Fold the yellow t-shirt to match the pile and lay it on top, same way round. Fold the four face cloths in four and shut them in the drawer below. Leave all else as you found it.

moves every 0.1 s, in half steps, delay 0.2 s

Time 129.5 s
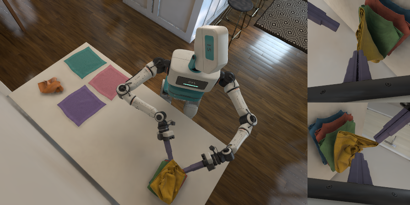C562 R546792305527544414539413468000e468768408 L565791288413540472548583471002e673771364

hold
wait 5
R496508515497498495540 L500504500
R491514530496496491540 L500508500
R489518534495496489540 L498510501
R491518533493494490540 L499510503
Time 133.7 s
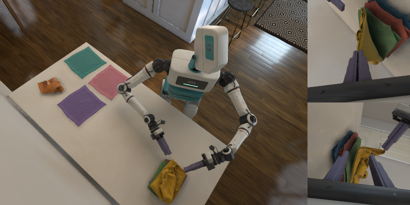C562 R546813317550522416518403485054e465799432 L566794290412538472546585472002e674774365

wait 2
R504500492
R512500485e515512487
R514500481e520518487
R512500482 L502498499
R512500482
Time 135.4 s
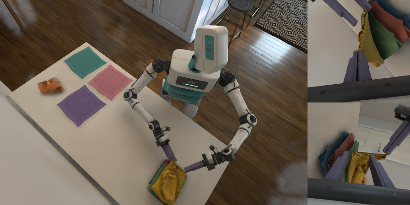C562 R555813304549521416517402486054e478806421 L566793289412538472545585473002e674774365

R503500498500500500490e503502498
R500498500 L500500500
R500498500500500500480 L500502500
L500504500
R500498500498500501482 L498504501
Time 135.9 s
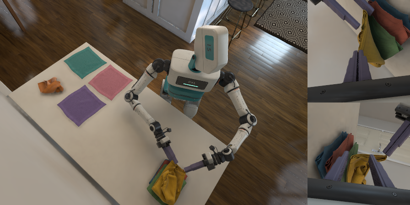C562 R556813303549521416517402486034e479807420 L566794289412538472545585473002e674774365

L498504501
R502500499500500500491 L501506502
L501506502
R500500500500500500493 L500504500
R500498500
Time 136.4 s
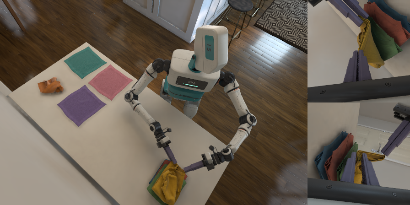C562 R556813302549521415517402486015e479807420 L566795290412538472545585473002e674775366

R500498500500500500495 L500502500
L500504500
L500506500
L498504501
L498504501
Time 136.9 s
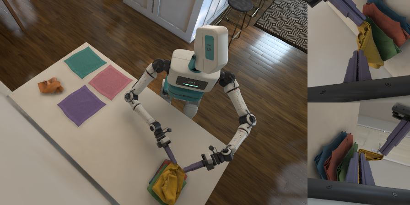C562 R556812302549521415517402486004e479807420 L566796290412538472545585473002e674776366

hold
hold
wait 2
R497490499499500498500 L502496499501500502500
R494480502498502497500 L505492497
R492476503497502495500 L505492497502500503500
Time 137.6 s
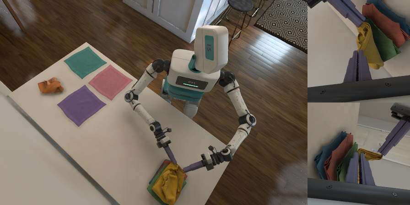C562 R556812302549520415517402487004e479807420 L566796290412537472545585473002e674776366

R494478502497504495500e507514510 L505490497502500503500
R493478500497504495500e511518509 L505492497502500503500
R493478500495504496500e510516508 L505492497502500503500
R494476502495502496500e507510507 L505494497502500503500e503496501
R494476502497502495500 L505492497501500504500
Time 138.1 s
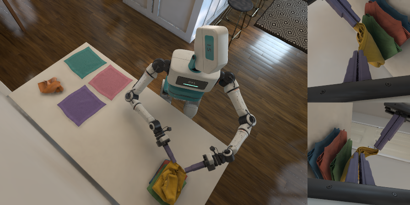C562 R554805303547515413512401490004e480809422 L567794289410535473542587475002e674776366

R494478502498502497500 L505490497501500504500
R494478502496504498500e509512506 L505492497502500503500
R492478503495504496500e513518508 L505492497503500505500
R492480503497504495500e512516507 L504492499503500505540
R496486501e507508503 L504498499502500503540
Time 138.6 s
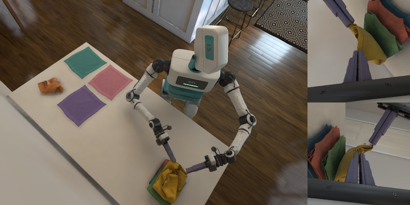C562 R552799303546511412509401492004e482812424 L569792288409532474538589477002e675776366

Re506502501 L503502498503500505540
L502506499503498505540
L501504502503500505528
R500500500 L503504501503500505500
L502506499502500506500
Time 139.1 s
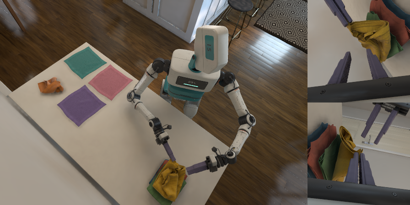C562 R552797303545510411508401493004e483813424 L570792288408529475534592480042e675778367

L502504499
hold
hold
hold
hold
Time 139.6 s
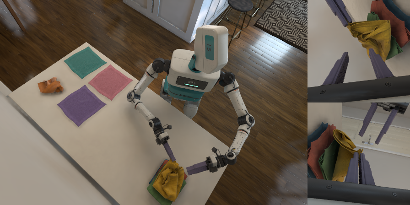C562 R552797303545510411508401493004e483813424 L570793288407527475532593480055e674780367

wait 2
L502498506494500492485
L505496511488500482500
L506496513484500480500
L506498513485502481500
L506496513487502480500
L506496513485502478500
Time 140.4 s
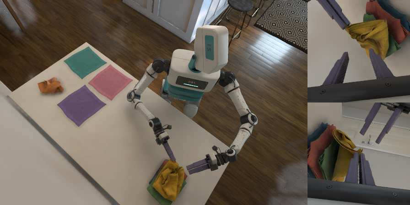C562 R552797303545510411508401493004e483813424 L571792290411536472543586472041e678774367

L506496513484500480500
L505498514485500481500
L503498512487502480500
L501500509485502478492
L497504507484502480500
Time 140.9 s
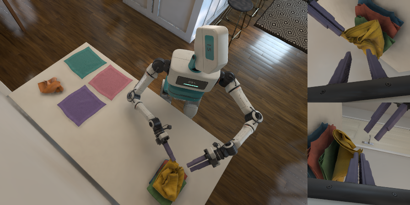C562 R552797303545510411508401493004e483813424 L573791293419547466558571460040e682766368

L493508507483502482500
L489510505483502482500e495474496
L488512503483502482500
L488512503483502482500
L488514503483500482500
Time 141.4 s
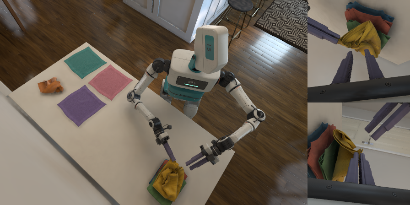C562 R552797303545510411508401493004e483813424 L571793295428556459569552449032e680759366

L488512503483502482500
L488512503486502483500
L488514503486502483500
L488512503483502482500
L488512503483502482500
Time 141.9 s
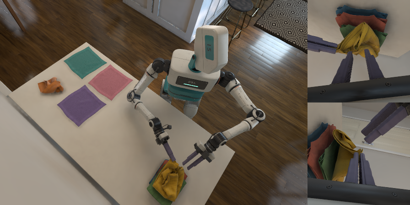C562 R552797303545510411508401493004e483813424 L568797296436560451575532442032e676756364

L489512505484500484500
L492506503490500490500
hold
hold
hold
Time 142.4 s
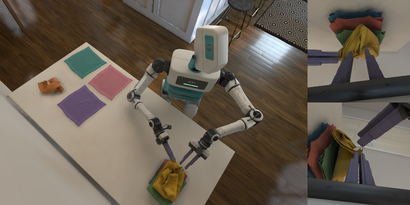C562 R552797303545510411508401493004e483813424 L565799296444561444577514438032e672755363

L496506498500500500504
L495510496
L493512497
L492510496498500501500
L491510494
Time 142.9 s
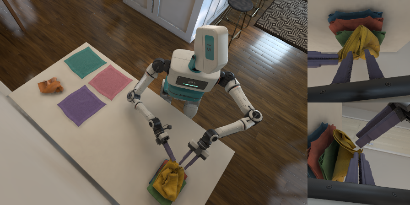C562 R552797303545510411508401493004e483813424 L564801296444561444577514438036e671756362

L492510491
L490510490
L489512491
L490512490
L490510490
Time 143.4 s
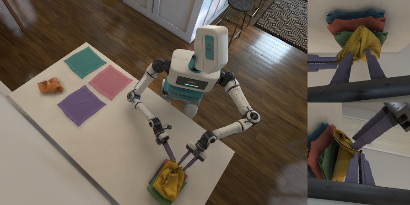C562 R552797303545510411508401493004e483813424 L561804294444561444577514438036e668758361

L490510490
L489512491
L490512490
L492510491
L496504493
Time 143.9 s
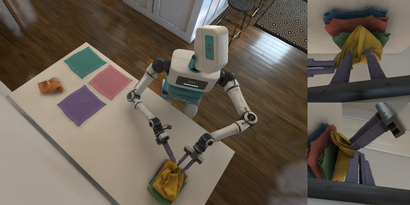C562 R552797303545510411508401493004e483813424 L558807291444561444577514438036e665759360

hold
L498500501
L498500501500500500490
hold
hold
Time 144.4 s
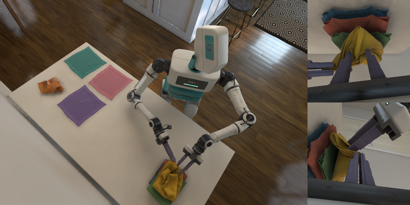C562 R552797303545510411508401493004e483813424 L558808290444561444577514438036e664760360

hold
hold
hold
L500500500500500500490
hold
hold
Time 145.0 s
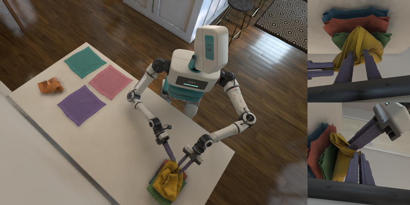C562 R552797303545510411508401493004e483813424 L558808290444561444577514438016e664760360

hold
L500500500500500500492
hold
L500500500500500500503
hold
L500500500500500500495
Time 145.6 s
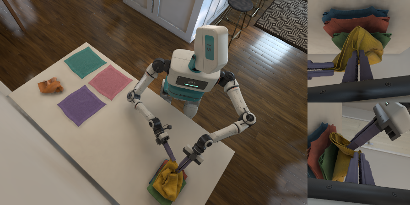C562 R552797303545510411508401493004e483813424 L558808290444561444577514438006e664760360

hold
hold
hold
hold
hold
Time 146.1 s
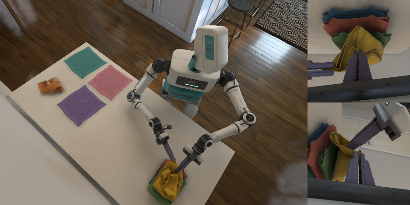C562 R552797303545510411508401493004e483813424 L558808290444561444577514438003e664760360

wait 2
R496488501502500503500 L505484494507500507500
R490478500504502507500 L512468489512498514500
R490474500504502507500 L515460487514498517500
R490472500504502507500 L515460487514498517500
R489472498506502508500 L514460485514498517500
R489474498506502508500 L514462488514498517500
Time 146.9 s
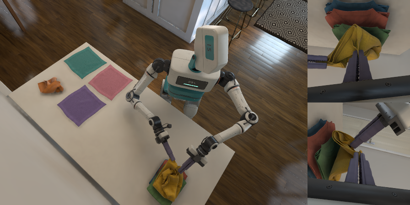C562 R550792303543515411513401490004e481809421 L561800287437559449575529441003e667758361

R489476498504502507500 L514464488514498517500
R487474499504504507500 L513464487514498517500
R488474501506504508500 L513462487514498517500
R490474500506502508500 L515462487514498517500
R489474498504502507500 L515464487514498517500
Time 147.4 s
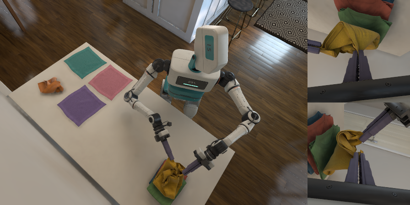C562 R546784303539523411521404484004e478803417 L565788284428554457569550449003e670759362

R489474498504502507500 L512464489514498517500
R490472500506502508500 L510464490514498517500
R491472501506504508500 L509462489513498515500
R492472498504506509500 L508462490509498513500
R494470499503506508500 L504464492504498509500
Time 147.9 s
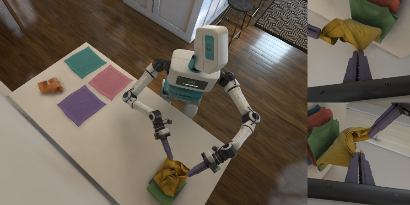C562 R543777303535529411526406479004e477795412 L568779281422549462562566457003e670760362

R494468499503506508500 L505464494502496506500
R494466499501506509500 L504464495501496504500
R494466499501508509500 L504466495501496504500
R496466498503508508500 L501466494503496505500
R497466499503506508500 L501464494502498506500
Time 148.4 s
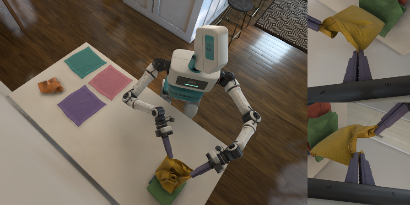C562 R542768302526534410533409475004e478789406 L569769279420544460559571461003e670757362

R496466501501506509500 L502466496502498506500
R494466499500508507500 L504466495502496506500e500482500
R496466498502508506500 L502464496502496506500
R497466499503506508500 L504464495502496506500
R497466499501506509500 L502464496
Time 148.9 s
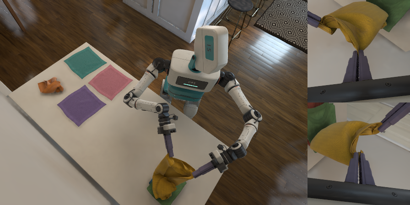C562 R541758302518537409537412471004e481781399 L570759278419541459556574464003e670753362

R496468501501508509500 L501466494503498505500
R494466499503508508500 L501466494503496505500
R496466498503506508500 L502466496502496506500
R497466499501506509500 L502464496502496506500
R496466501501508509500 L502464496502496506500
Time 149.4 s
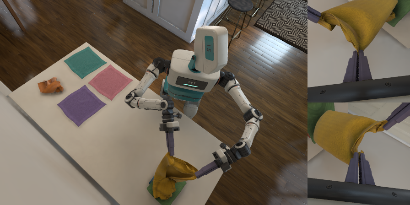C562 R540750302510540409541415468004e484771394 L570750277418538457554578467003e668750362

R496466501501508509500 L502464496501496504500
R498466501501506509500 L502466496501496504500
R498468501503506508500e518470488 L503466498502498506500
R499468503502506506500e521474488 L503466501501498504500
R502466503 L505468504
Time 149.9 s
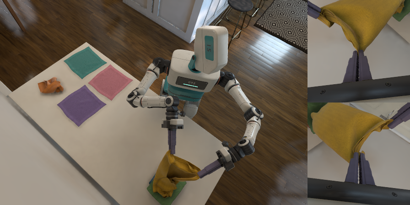C562 R539741302501541409546419464004e489762391 L571741276418535455551581469003e667746362

R503468505499502503500 L506470505499498498500
R503470505501504504500 L505470504
R504468507499504506500e506464498 L503468505499500498500
R506468508e498458504 L504466507497500499500
R504466507499502503500e504460502 L506466508497498499500
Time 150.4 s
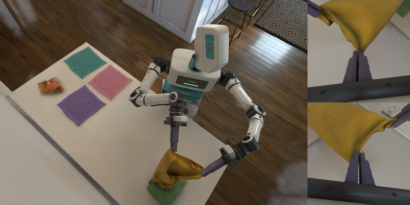C562 R540731304496541409548421462004e492754389 L572731277418535454552580469003e667741363

R506466508501502504500 L506466508
R507470507501502504500 L506470505
R506468505499504503500e507466503 L504470507500498500500
R504468507499504503500e504456507 L504468507497498499500
R506468508501502504500e509460506 L506466508
